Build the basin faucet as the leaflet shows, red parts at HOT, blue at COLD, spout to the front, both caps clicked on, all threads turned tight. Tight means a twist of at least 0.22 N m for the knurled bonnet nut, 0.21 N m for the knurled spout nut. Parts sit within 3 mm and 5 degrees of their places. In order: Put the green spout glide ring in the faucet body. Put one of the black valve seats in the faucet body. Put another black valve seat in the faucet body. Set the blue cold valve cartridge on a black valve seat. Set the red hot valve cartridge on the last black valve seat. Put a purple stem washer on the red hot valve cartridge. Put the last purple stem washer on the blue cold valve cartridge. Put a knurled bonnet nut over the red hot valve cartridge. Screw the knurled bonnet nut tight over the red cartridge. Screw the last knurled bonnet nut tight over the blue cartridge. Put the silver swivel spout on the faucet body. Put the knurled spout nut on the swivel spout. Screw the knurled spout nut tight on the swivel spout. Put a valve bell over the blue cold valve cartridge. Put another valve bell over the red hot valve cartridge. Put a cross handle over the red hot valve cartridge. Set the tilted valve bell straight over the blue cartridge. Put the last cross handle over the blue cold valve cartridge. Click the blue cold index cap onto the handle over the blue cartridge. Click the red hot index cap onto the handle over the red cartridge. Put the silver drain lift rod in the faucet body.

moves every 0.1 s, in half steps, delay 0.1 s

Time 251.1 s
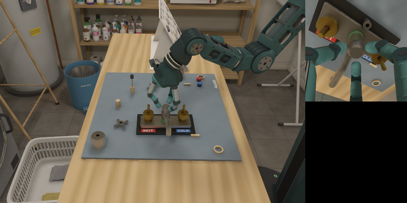C537 R514647436500600501600500506034t500475653i522513652m478513652e590612457

R500514500t500505500i496498500m504498500
Rt500505500
Rt500505500i496497500m504498500
R500500500500508500500t500501500i499499500m501500500
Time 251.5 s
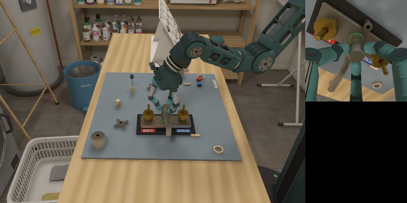C537 R514650436500600500600500506027t500479653i519511653m481511652e591613457

R502500499500546500500t500504498i494497497m505497498
R502500499500586500500t500507496i490494495m509495495
R500500500500604500500t500510495i488493494m511493494
R500498500501608502500i490494495m510494495
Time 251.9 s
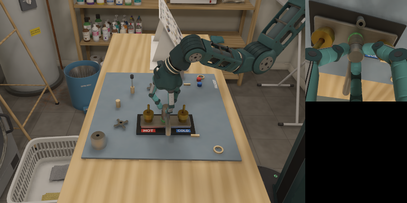C537 R514650436500600500593500463023t500480652i517510652m483510651e590611454

R500498500501608502500t500511495i489494494m511493494
R500498500500608500500t500512495i488493494m512492494
R500498500500608500500t500513494i487492493m513492493
R500496500501600502500t500510496i490494495m510494495
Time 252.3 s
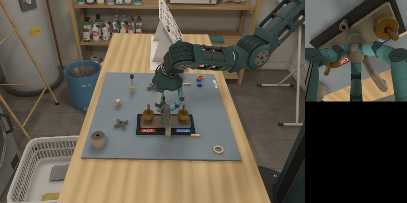C537 R514650436500600500536500407022t500480652i517510651m483510651e581602448

R500496500501562502500t500503499i497498499m503498499
R500496500500514500500t500499500i501500500m499500500
R500496500499458498500t500499500i501501500m499501500
R500498500499416498500t500498500i501501500m498501500
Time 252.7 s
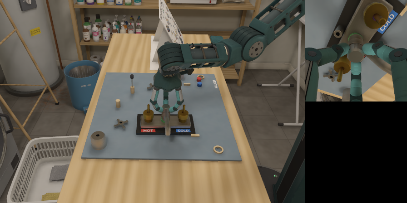C537 R514650436500600500506500400025t500478653i518510652m482510652e575594445

R501500502500398500500
R501500502500394500500t500500499i500500499
R501500502500394500500m500500499
R501502502500394500500m501500500
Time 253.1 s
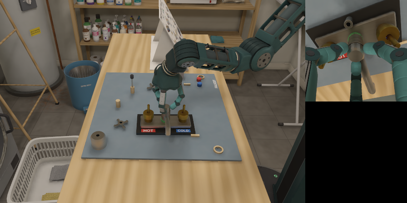C537 R514650436501600500573500432028t500477652i519511652m481511652e584605449

R501502502500394500500
R500500503500402500500t500499500i500500501m500500501
R498498501500440503500i498499501m502499501
R500500500498486501500t500499501i502501501m503498501
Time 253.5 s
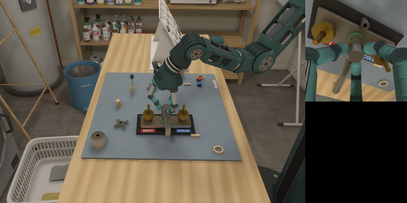C537 R514650436500600501600500499029t500477652i519511652m481511652e590612456

R500502500499542498500t500504499i496498498m505497498
R500502500500584500500t500509497i490494495m510494494
R500500500501602502500t500513495i485491492m515491491
R500498500500606500500t500511495m513492492
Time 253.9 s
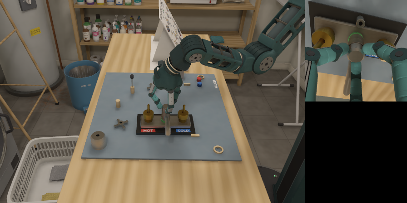C537 R514650436500600500592500462024t500479652i517510651m484509651e590611454

R500498500500606500500t500507497i492496496m508495496
R500498500500606500500t500508497i491495496m509495495
R499496498500606500500t500508496i490494495m512493493
R498496501500600500500t500510495i489494494m513492492
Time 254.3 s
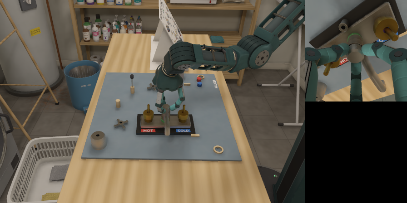C537 R514650436500600500537500407023t500479652i516509650m483510651e582602448

R498496504501562502500t500511495m513492493
R501496504502522499500m512493494
Rt500509496i487492493
hold
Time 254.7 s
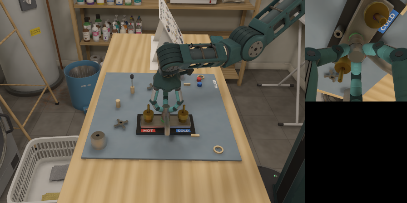C537 R513650436500600501500501400022t500480651i518510651m484509651e574594445

R503496500t500507497i490494495m509495496
Rt500502499i496498499m503498499
R503496500498494501500t500499500i501500500m499500500
R502496499498460501500
R502498499500424500500
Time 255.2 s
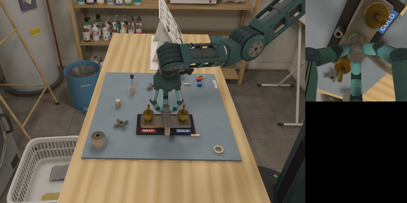C537 R513650436500600500502500400025t500479651i518511652m483510651e575594445

R503500500500408500500
R503500500500404500500
R500500500500404500500
R500500500500404500500t500502499m502499499
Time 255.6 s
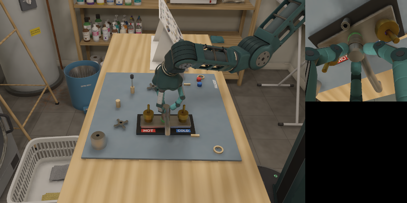C537 R514650436500600500562500421027t500478651i519511651m482511651e584605449

R501500502500404500500
R501500502500410500500i496498499m504498499
R501500502501444502500t500514494i482490490m517490490
Rt500524488i470483480m529483480
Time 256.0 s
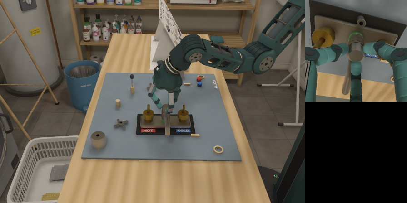C537 R514650436500600500598500481026t500478651i519511651m482510651e590612455

R498500501500498500500t500520490i474485484m526485483
R500500500499508498500t500520489i475485483m526485482
R500498500499540498500t500522487i472484480m529483479
R500498500500570500500t500522488i473485481m528483480
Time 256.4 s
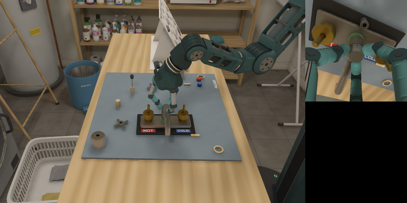C537 R514650436500600500599500487022t500480651i517510650m483510651e591612456

R500498500501554502500i472484480m529483479
Rt500524486i469483477m532481475
hold
hold
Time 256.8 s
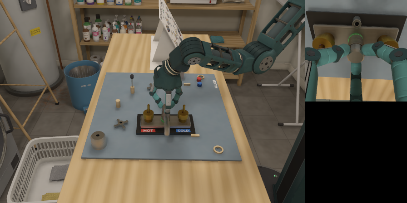C537 R514650436500600501589501455021t500481650i516509650m484509650e589610453

Ri470483478m531482476
R500496500500510500500
R500496500500544500500
R498496501498572501500
R498496501500554503500
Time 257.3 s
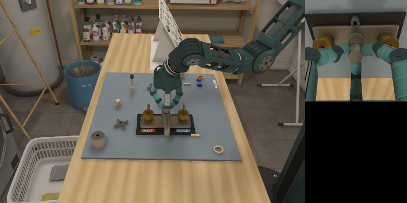C537 R514650436500600501582500443021t500480650i516509650m485509650e587608451

R500494503501522502500
R500494503
Rt500526484m529483477
R500494503500508500500
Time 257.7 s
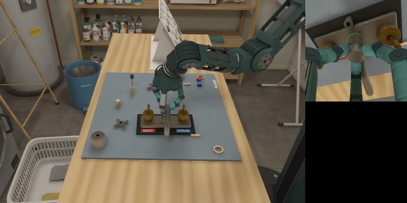C537 R514651436500600500567501426020t500480651i516509650m485508650e585606449

R500494503500542500500
R500494503500574500500
R498494504500558500500
Rt500528485i472483479m527483479
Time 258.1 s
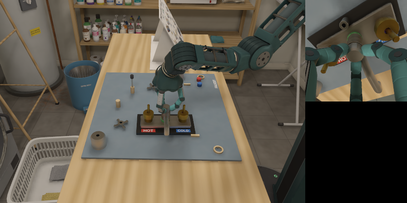C537 R514651435499600500545500411020t500478651i515509650m486508649e582602447

Ri470482477m527483479
Ri469481476m527483479
R504494505502510499500i468481476m527483479
R505494503500544500500i468481476m527483479
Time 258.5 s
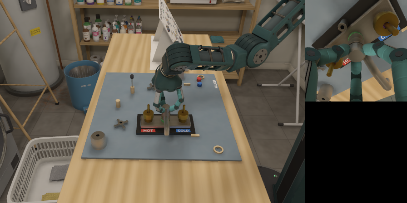C537 R513651436499600500537500407020t500480650i517510650m486508649e580601447

R505494503500572500500i469481476m527483479
R504494502500556500500t500525485i469481476m528482478
R504494499500524500500t500524486i468480476m529482477
Rt500523486i467480475m530481476
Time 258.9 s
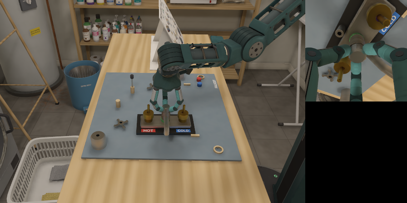C537 R513650437500600501501501400021t500482650i518510651m484509651e574594445

Ri468481476m531481475
Rt500518491i475485484m525485483
Rt500506498i491494496m509494496
Rt500499500i501500500m500500501
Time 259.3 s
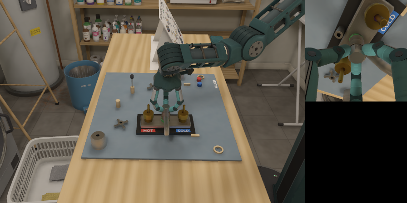C537 R514650437500600501501501400021t500482650i517510650m484509651e574594445

Rt500499500m499500500
Rt500499499i501500499
hold
hold
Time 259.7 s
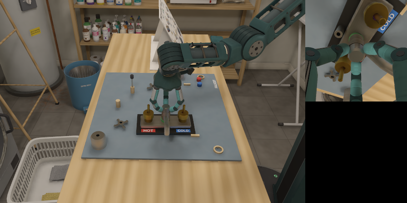C537 R513650436499600501500501400026t500479651i519511651m482511652e574593445

R503496500498494507500t500502499
R503488500496486514500
R503472500496482517500t500503499i498499500
R500458500496480517500
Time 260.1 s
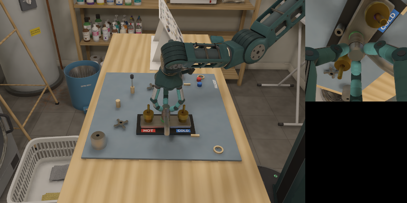C537 R513649436494600499505499400027t500478651i520511651m482511652e578598446

R488454495503474513500t500500501i500500501m498501500
R470454486510470509500t500494502i504502501m495503501
R455454477515468506500t500487502i510506501m490506501
R447456474517468504500t500483502i514508501m486508501
